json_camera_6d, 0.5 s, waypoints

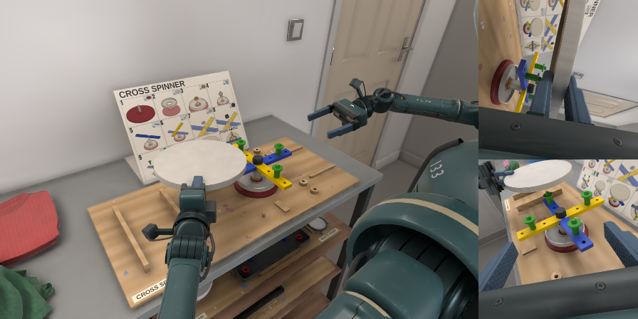R 248 -104 898, -92 38 -8, -29 -53 80, 110. L -95 59 686, -3 -49 87, 1 -87 -49, 16. Base. Camera 588, 3 -84 -54
{"right": {"position": [0.248, -0.104, 0.898], "rotation": [-0.256, -0.761, -0.596, -0.289, -0.528, 0.799], "gripper": 0.110}, "left": {"position": [-0.095, 0.059, 0.686], "rotation": [-0.999, 0.003, -0.035, 0.014, -0.870, -0.493], "gripper": 0.016}, "base": [0.000, 0.000, 0.000]}

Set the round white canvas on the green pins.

{"right": {"position": [0.248, -0.103, 0.899], "rotation": [-0.256, -0.762, -0.595, -0.289, -0.527, 0.799], "gripper": 0.110}, "left": {"position": [-0.027, 0.018, 0.757], "rotation": [-0.949, -0.190, 0.250, 0.034, -0.853, -0.520], "gripper": 0.011}, "base": [0.000, 0.000, 0.000]}
